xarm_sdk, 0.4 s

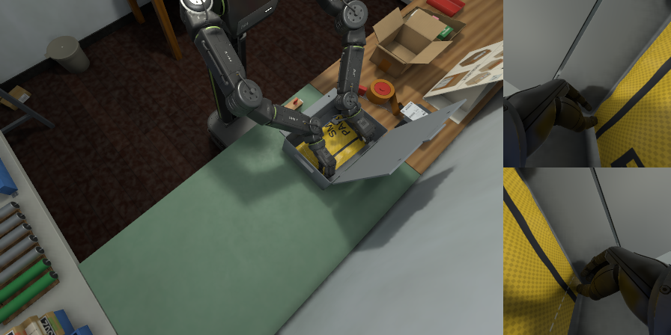R 680 -132 35, 36 -36 -86, 93 13 34, 14, tips 13 26 105, 18 53 105, 4 53 105, -11 53 102, -23 54 92. L 695 102 34, 36 19 -91, -93 13 -34, 5, tips 12 -27 105, 13 -52 105, 5 -37 62, -8 -34 55, -18 -33 50. Base. Camera 720 -563 951, -26 23 -94, 67 74 -1
right.set_servo_cartesian([680.0, -132.1, 34.6, 158.4, 22.3, 89.4])
right.set_gripper_position(147)
right.move_thumb(12.5, 26.3, 104.6)
right.move_index(17.6, 52.8, 105.5)
right.move_middle(3.5, 52.8, 105.4)
right.move_ring(-10.6, 53.2, 102.4)
right.move_little(-23.5, 54.4, 92.1)
left.set_servo_cartesian([694.7, 102.0, 34.1, -159.5, 12.9, -93.3])
left.set_gripper_position(54)
left.move_thumb(12.5, -26.9, 104.6)
left.move_index(13.0, -52.2, 105.2)
left.move_middle(5.4, -37.0, 62.2)
left.move_ring(-8.0, -34.2, 55.4)
left.move_little(-18.2, -32.7, 50.2)
base.move(0.0, 0.0, 0.0)

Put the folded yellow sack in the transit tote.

right.set_servo_cartesian([689.2, -132.1, 33.6, 158.3, 22.2, 89.4])
right.set_gripper_position(145)
right.move_thumb(12.2, 26.3, 104.8)
right.move_middle(3.0, 52.2, 105.4)
right.move_ring(-10.6, 53.3, 102.4)
left.set_servo_cartesian([704.6, 102.3, 33.1, -159.3, 13.0, -93.1])
left.set_gripper_position(60)
left.move_thumb(12.4, -26.9, 104.6)
left.move_index(12.9, -52.4, 105.2)
left.move_middle(5.4, -36.9, 62.2)
left.move_little(-18.1, -32.7, 50.3)
base.move(0.0, 0.2, 0.0)
